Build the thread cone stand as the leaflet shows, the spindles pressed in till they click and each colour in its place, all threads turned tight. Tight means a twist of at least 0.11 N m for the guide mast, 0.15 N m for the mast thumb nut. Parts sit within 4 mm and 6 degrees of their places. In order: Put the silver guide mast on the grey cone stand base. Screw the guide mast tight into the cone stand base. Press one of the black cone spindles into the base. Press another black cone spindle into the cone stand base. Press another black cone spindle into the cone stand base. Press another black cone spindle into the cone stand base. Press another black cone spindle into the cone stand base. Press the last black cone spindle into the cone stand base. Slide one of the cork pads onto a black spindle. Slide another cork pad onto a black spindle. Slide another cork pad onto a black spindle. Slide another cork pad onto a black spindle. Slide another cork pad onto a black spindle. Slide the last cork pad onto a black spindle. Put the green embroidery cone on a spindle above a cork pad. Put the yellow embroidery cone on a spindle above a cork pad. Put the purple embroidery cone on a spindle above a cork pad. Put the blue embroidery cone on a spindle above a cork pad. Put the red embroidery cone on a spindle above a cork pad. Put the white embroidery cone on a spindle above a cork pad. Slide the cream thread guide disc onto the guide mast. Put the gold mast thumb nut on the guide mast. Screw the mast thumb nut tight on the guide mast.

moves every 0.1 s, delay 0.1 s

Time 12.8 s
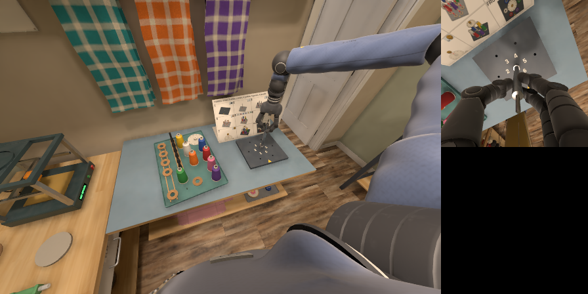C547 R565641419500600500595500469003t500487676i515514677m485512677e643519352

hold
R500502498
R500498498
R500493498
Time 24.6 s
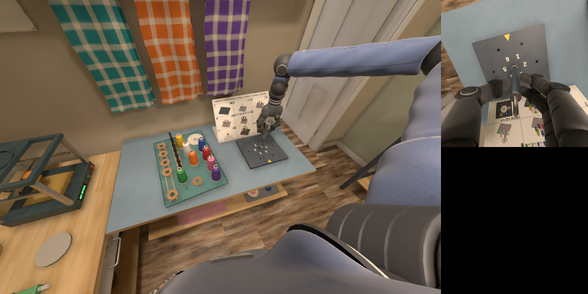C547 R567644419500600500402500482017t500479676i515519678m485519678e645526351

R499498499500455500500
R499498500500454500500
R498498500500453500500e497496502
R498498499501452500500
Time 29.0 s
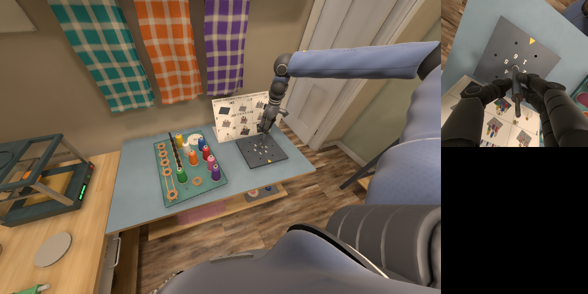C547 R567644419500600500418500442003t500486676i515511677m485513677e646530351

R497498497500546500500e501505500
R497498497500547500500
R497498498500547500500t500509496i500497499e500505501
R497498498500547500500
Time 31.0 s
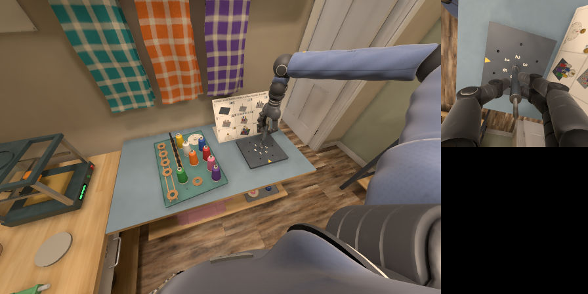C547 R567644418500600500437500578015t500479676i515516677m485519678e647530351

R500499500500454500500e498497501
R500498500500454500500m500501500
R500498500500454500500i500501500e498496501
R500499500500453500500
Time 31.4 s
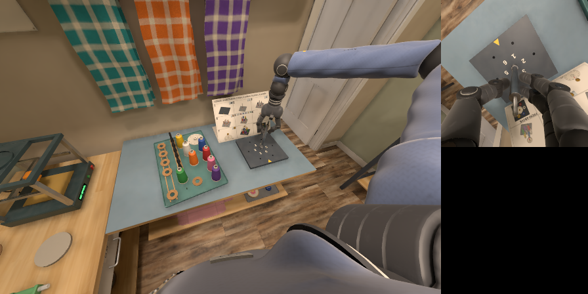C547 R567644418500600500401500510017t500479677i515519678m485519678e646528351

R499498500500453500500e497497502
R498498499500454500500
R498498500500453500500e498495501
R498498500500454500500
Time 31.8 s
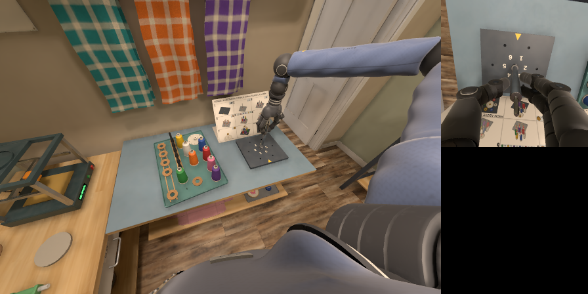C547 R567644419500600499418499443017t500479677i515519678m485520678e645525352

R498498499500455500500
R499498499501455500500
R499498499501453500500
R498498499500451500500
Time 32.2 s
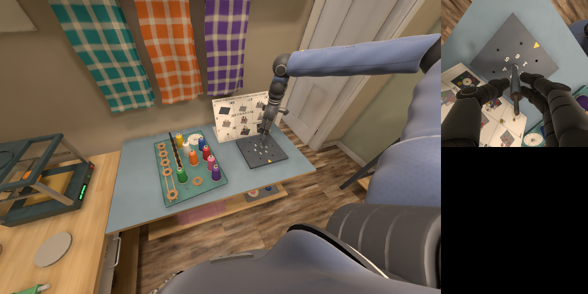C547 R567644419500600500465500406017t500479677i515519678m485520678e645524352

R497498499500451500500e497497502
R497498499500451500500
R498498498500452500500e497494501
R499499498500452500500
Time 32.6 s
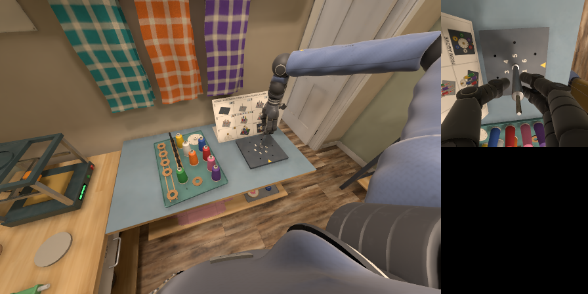C547 R566644419500600500537500407017t500479677i515519678m485520678e643522352

R498498498500451500500e497494501
R498498497500451500500
R499498497500452500500e497495501
R499498497500452500500
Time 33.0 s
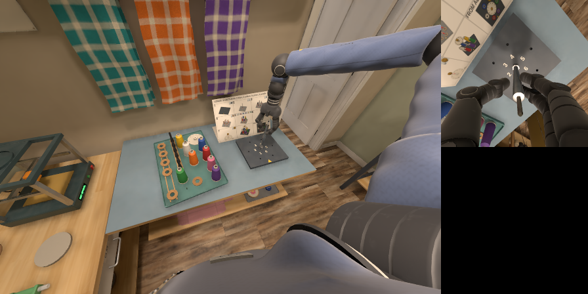C547 R565644419500600500590499457017t500479677i515519678m485520678e642519353

R499498497500451500500e500495499
R500499497500451500500
R500498498500451501500e499495499
R500498498500456500500t500505500i500495500m500495500
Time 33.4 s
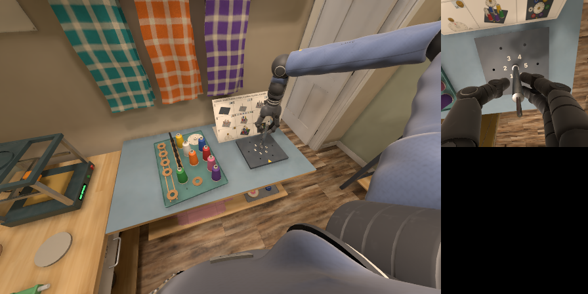C547 R565644418500600500596500529017t500479677i515519678m485520678e641516352

R499498498500468500500e504510500
R499498498500480500500t500505500i500495500m500495500
R500499498500491500500t500505500i500495500m500500499
Rt500502500i500495500m500501500
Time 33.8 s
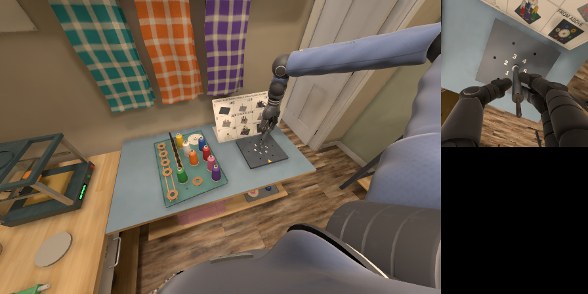C547 R566644418500600500575500567008t500485677i515514678m485516678e642518352

R499498499500500500500t500499500i500498500
Rt500503499i500498499m500496499
Rt500507497i500496498m500493498
R499499499500508500500
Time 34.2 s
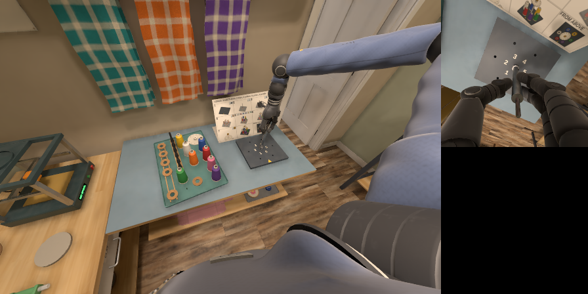C547 R566644418500600500575500567006t500485677i515512678m485516678e642518352

R499498499500527500500t500507497m500494498
R499498499500542500500
R499498500500547500500t500507497i500496498m500494498e501507501
R499498500500549500500t500508497i500495498m500493498
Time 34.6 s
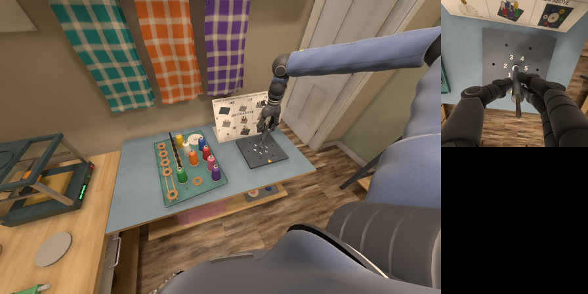C547 R565644418500600500598500519005t500486676i515511678m485515678e643520352

R499498499500549499500t500509497m500492498
R499498499500549499500m500492497e500506502
R499498499501549500500
R500498499501549500500
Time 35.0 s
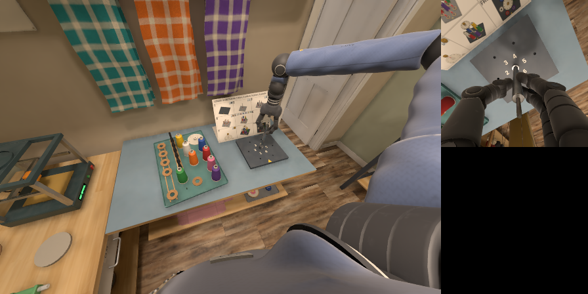C547 R566644419500600500585500447004t500487676i515512678m485515678e644523352

R500498498500548500500e501506501
R499498498500548500500
R499498498500548500500
R499498498500549500500e502508500
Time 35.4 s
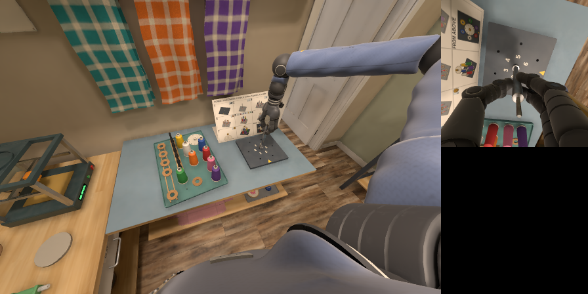C547 R566644419500600500527500404004t500487677i515511678m485514678e645526352

R499498497500549500500
R499498497500549500500e501505500
R498498497500548500500
R498498497500548500500
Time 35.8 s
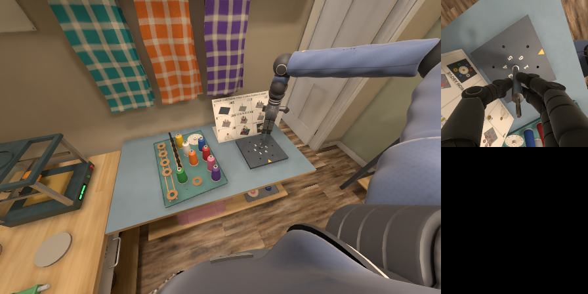C547 R567644419500600500455500411004t500486677i515511678m485514677e645528351

R498498497500547500500e502507500
R498498497500547500500
R497498497500547500500e501504500
R497498497500547500500
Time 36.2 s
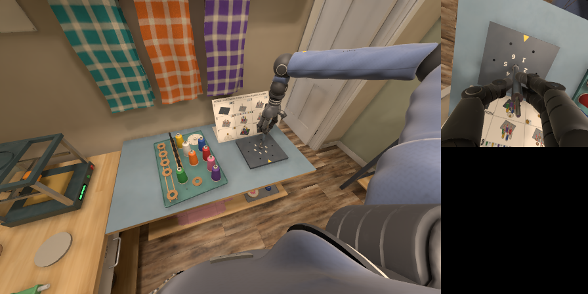C547 R567644419500600500408500462004t500486677i515511677m485513677e646530351

R497498498500547500500t500510496m500495498
R497498498500546501500e502505499
R497498498500546501500
R497498498500547500500
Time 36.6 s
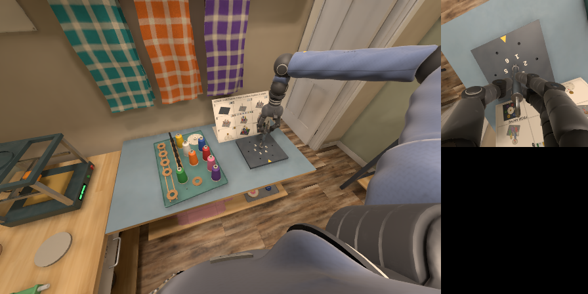C547 R567644418500600500405500531003t500486677i515510677m485513677e647532351

R496498498500547500500e500505501
R496499498501547500500e502503499
R496498498501546500500e501505500
R496498499500546500500e500505501
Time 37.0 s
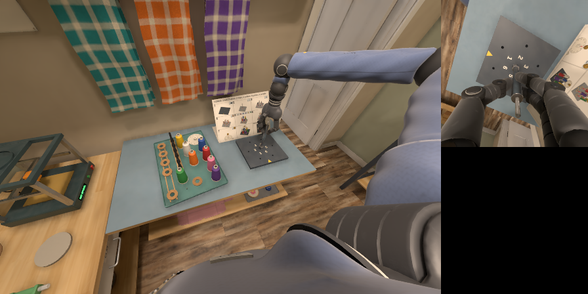C547 R567644418500600500448500586003t500486677i515511677m485514677e647534351

R496498499500547500500e500504501
R496498499501546500500t500508496e501504500
R497499499501537500500t500503498i500498499m500498499e498497501
R497498499500525500500t500499500i500501500m500501500e499492500
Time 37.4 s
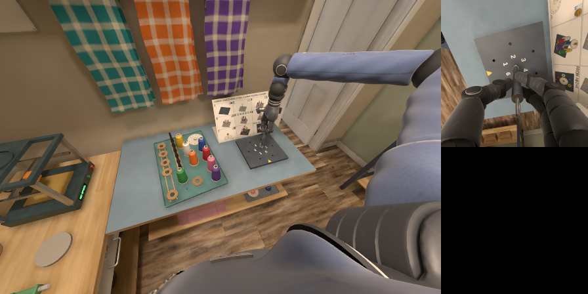C547 R566644418500600500511500599004t500486676i515511677m485514677e647534352

R498498499500499501500t500498500i500502500m500502500
R500498499500470501500t500497500i500504500m500503500e500497499
R501498499500455500500t500496500i500505500m500503500
R500498499501453500500t500495500i500506500m500505500
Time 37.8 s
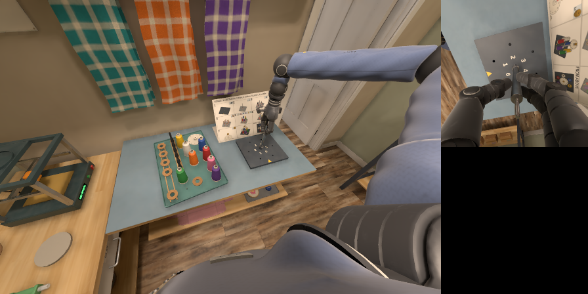C547 R566644418500600500481500598011t500482677i515514677m485518678e647531351

R500499499500453500500i500505500m500503500e500497500
R501499499500453500500t500498500i500504501m500501500
R500498500500453500500e498496501
R501499499500454500500
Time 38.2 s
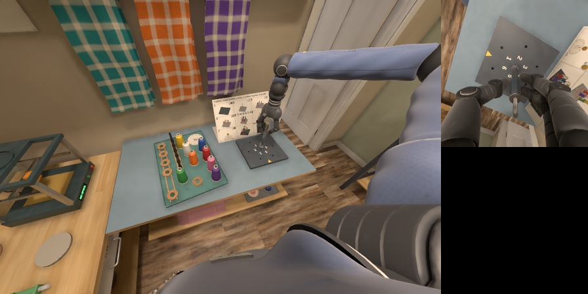C547 R567645418500600500421500562018t500479677i515519678m485520678e646530351

R500497500500454500500e498496501
R500498500500453500500
R499498500500453500500e498496501
R499498500500453500500
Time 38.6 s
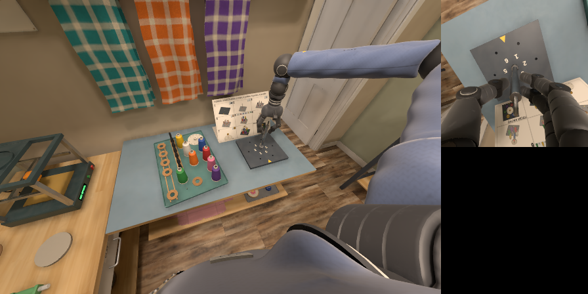C547 R567644418500600499400500496018t500479677i515519678m485520678e646527351

R498498500501453500500e498496501
R498499500501454500500
R499498500500454500500
R499498499500455500500
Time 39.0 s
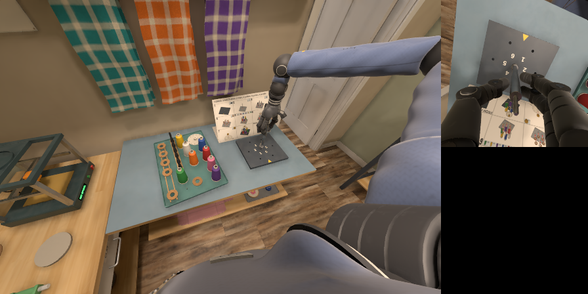C547 R567644419500600500427500432018t500479677i515519678m485520678e645526352

R498498499500455500500
R498498499500453500500
R498498499500452500500e498496501
R498499499501452500500
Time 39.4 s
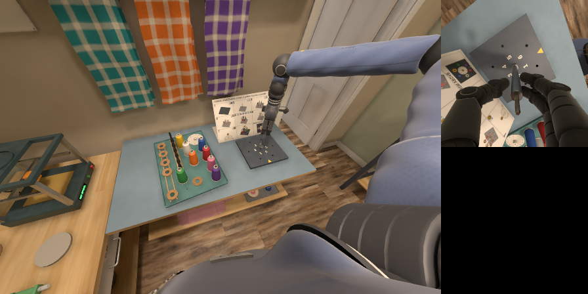C547 R566644419500600499489499401018t500479677i515519678m485520678e644524352

R498498499501452500500e497495501
R498498498500451500500
R498498498500451500500
R498498498500451500500e498496501
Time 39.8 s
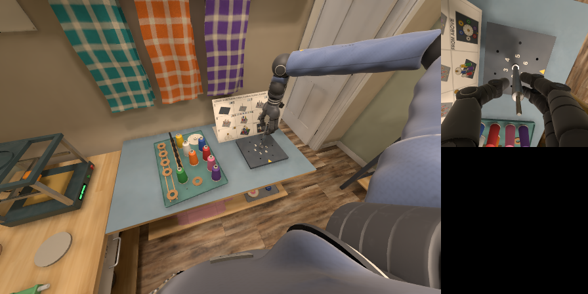C547 R566644419500600500558500419018t500479677i515519678m485520678e643522352

R498498497500451500500
R498498497500452500500e497493501
R499499497500452500500
R499498498500451500500e498494500
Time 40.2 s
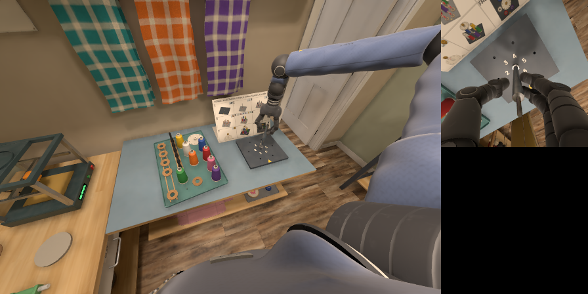C547 R565645419500600500598500479018t500479677i515519678m485520678e642519353

R500498497500451500500
R500498497500451500500e499495499
R500498497500455500500t500505500i500495500m500496501
R500498498500465500500e503508500
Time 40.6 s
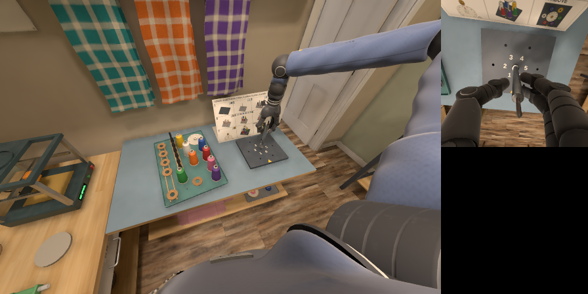C547 R566644418500600500587500549017t500480677i515519678m485519678e641516352

R500498498500477500500t500505500i500494500m500495500
R500499498500489500500t500505500i500494500m500497500
Rt500505500i500494500m500500499
Rt500501499i500498499m500498499
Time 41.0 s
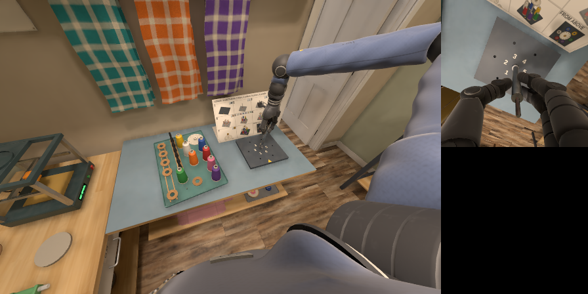C547 R566644418500600500575500567006t500485677i515513679m485516678e642518352

R499498499500500500500t500504498i500497498m500495498
Rt500507497i500495497m500492498
Rt500506497i500496498m500493498
R499498499500505500500
R499498499500523500500
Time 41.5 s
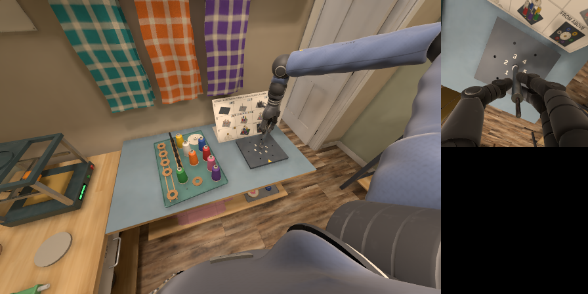C547 R566644418500600500576500565005t500486676i515512678m485515678e642518352

R498498500500540500500t500506498
R498498500500547500500t500507498i500496499m500494498
R499498500501548500500t500508497i500495498m500493497e501507501
R499498500501549500500i500494498m500492497
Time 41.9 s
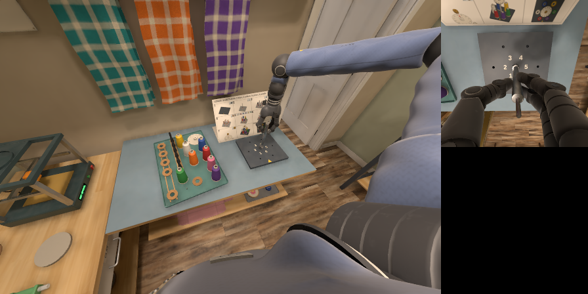C547 R565644418500600500600500504004t500486676i515511678m485515678e643521352

R499498499500549500500
R499498499500549500500t500508497e500508502
R500498499500549500500
R500498499500549500500
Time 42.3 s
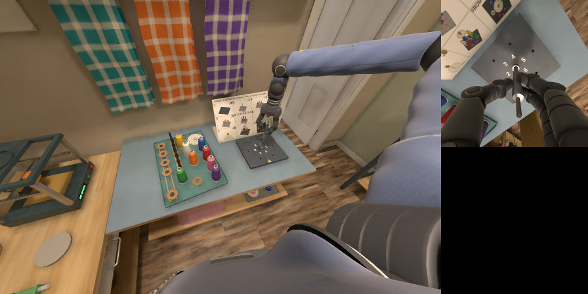C547 R566644419500600500570500429004t500486676i515511678m485514678e644524352

R500498498500549500500e500505501
R499498498500548500500
R499498498500548500500
R499498498500549500500
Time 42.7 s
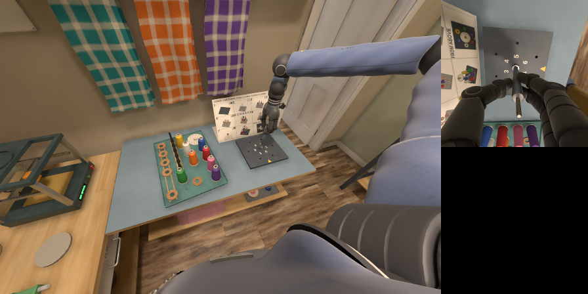C547 R566644419500600500504500400003t500486676i515511678m485514678e645527352

R499498497500549500500e500506501
R498498497500548500500
R498498497500549500500
R498498497500548500500e501505500
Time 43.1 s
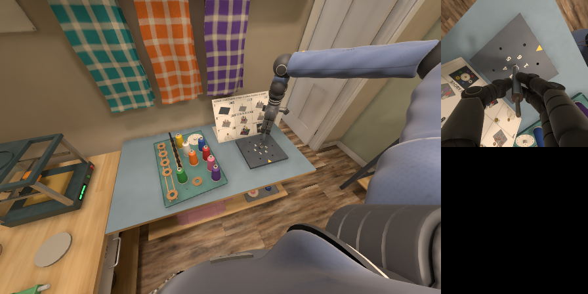C547 R567644419500600500443500418003t500486677i515510678m485513678e646529351

R498498498500547500500
R498498498500547500500
R498498498500546500500e501505500
R497498497500546500500
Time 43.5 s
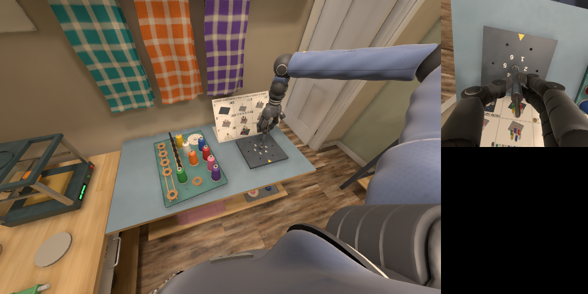C547 R567644419500600500403500475003t500485677i515510678m485513678e646531351

R497498498500547500500
R497498498500547500500e503505499
R497498498500547500500
R497498498500547500500
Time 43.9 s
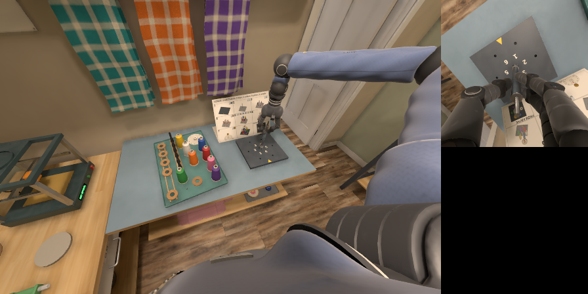C547 R567645418500600500410500545003t500485677i515510678m485513677e647533351

R497498498501546500500e502504499
R497498498501547500500
R496498498500547500500
R497499499500547501500t500510496i500497499e499504501
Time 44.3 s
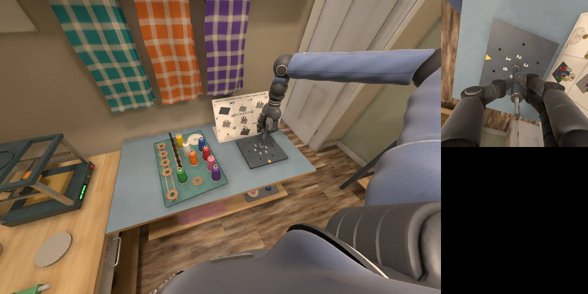C547 R567645418500600500461500592003t500485677i515510678m485513678e647535351

R497499499501547500500m500495499
R497498498501539500500t500505498i500499499m500498499e499497500
R497498499500528500500t500499500i500500499m500500499e499492500
R498499499500504500500t500498500i500501499m500501499
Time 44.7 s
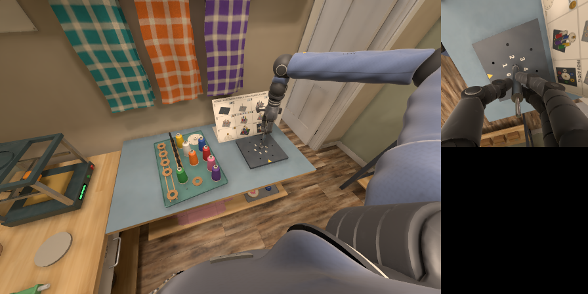C547 R566644418500600500518500598005t500485677i515511678m485514678e647533352

R499498499500475500500t500497500i500503500m500502500e501497499
R500498498500458500500t500496500i500504500m500503500
R500498499500453500500t500495500i500507501m500505500e501498499
R501499499500452500500t500497500m500505500
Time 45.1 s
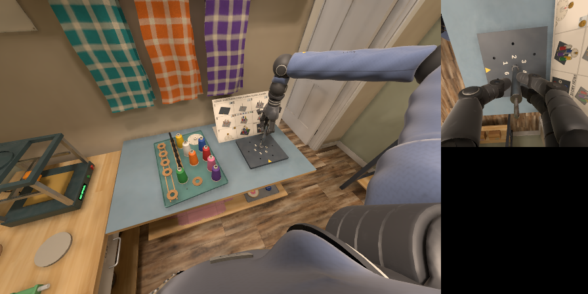C547 R566645418500600500467500595013t500480677i515515677m485517678e647531351

R501498499500453500500i500504501e499496500
R501498499500454500500m500500501
R500498500500453500500e498496501
R500498500500453500500i500501500m500499500
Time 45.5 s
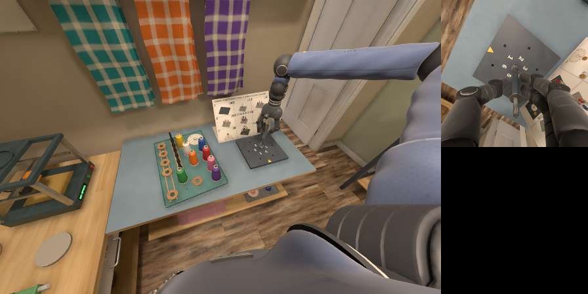C547 R567644418500600500409500542018t500479677i515519678m485520678e646529351

R500498500500454500500e498496501
R500499499500454500500
R499498500500453500500
R498498500500453500500e497496502
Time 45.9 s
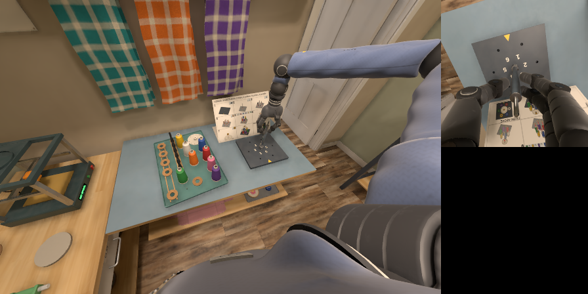C547 R567645419500600500402500482018t500479677i515519678m485519678e646528351

R498498500500453500500
R498498500500454500500e498495501
R499499499500455500500
R499498499501455500500
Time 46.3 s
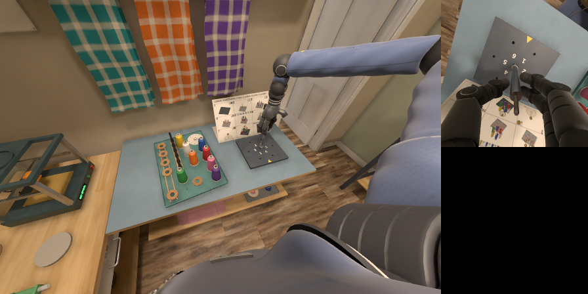C547 R567645419500600499436499423018t500479677i515519678m485519678e644525352

R498498500501454500500
R498498499500453500500
R497498499500452500500
R498498499500451500500e498496501
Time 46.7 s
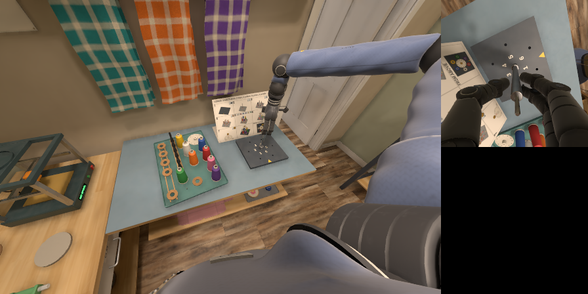C547 R566645419500600500503500400018t500479677i515519678m485519678e644524352

R498498498500451500500
R498498498500451500500e496495502
R498498498500451500500
R498498498500451500500e499495500
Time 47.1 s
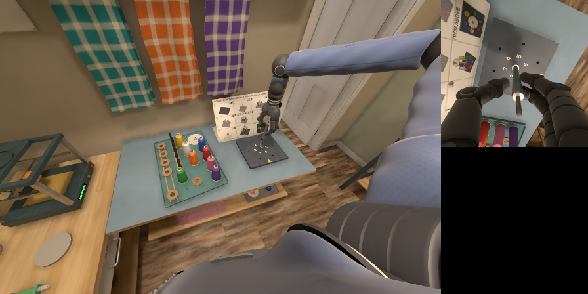C547 R566644419500600500570500428018t500479677i515519678m485519678e643521353

R498499497500451500500
R499498497500452500500e498494500
R500498497500452500500
R500498497500451500500e499494499
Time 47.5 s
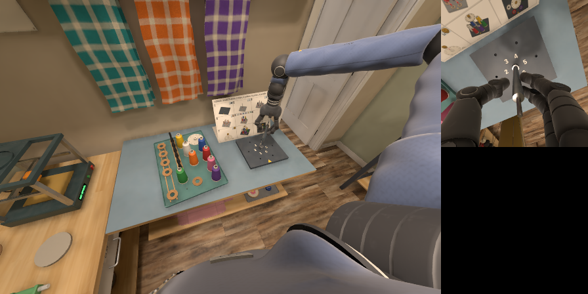C547 R565644419500600500600500493018t500479677i515519678m485520678e642518353

R500499497500451500500
R499498498500453500500t500504500i500496500m500497500
R499498498500463500500t500505500i500495500m500495500e503507500
R500498498500474500500t500505500i500495500
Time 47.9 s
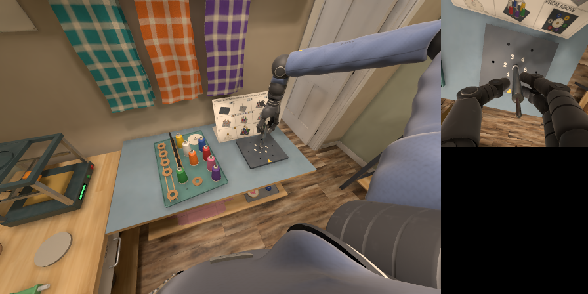C547 R565644418500600500582500557013t500482677i515517678m485518678e642518352

R500499498500487500500t500505500i500494500m500501500
R499498498500496500500t500505500i500494500m500502500
Rt500500499i500494500
Rt500503498i500498498m500497499
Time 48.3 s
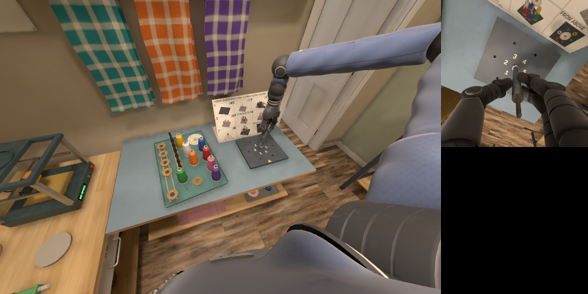C547 R566645418500600500574500567007t500485677i515512679m485518678e642518352

R499499499500503500500t500506497i500496497m500494498
R499498499500519500500t500510496i500494496m500491497
R499498499500537500500t500513494i500490496m500489496
R499498500500547500500t500517492i500488495m500487495
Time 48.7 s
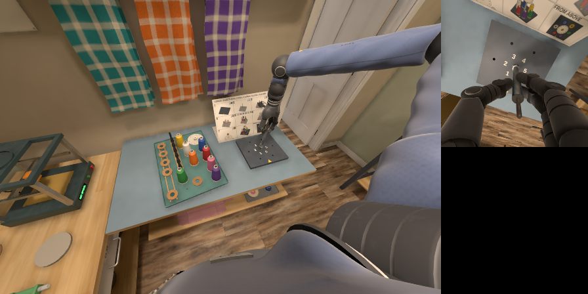C547 R565645418500600500590500543003t500487676i515510677m485516677e642520352

R499498500500549500500t500518491i500487494m500485494e502508501
R499498500501549500500t500521490i500486494m500483494
R499497499501549500500t500523488i500485493m500481492
R500497499500549500500t500523488i500484493m500480492e502507500
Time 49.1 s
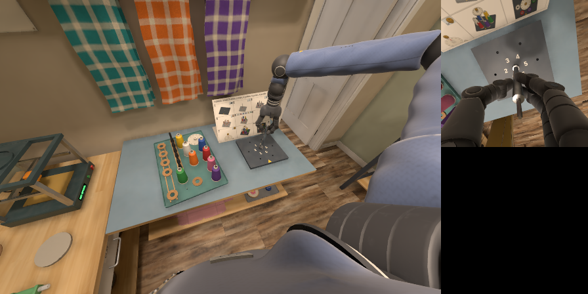C547 R565645419500600500596500471001t500488675i515508677m485515677e644523352

R500497499500549500500t500523488i500483492
R500497498500548499500
R500497498500548500500e500505501
R499498497500549500500
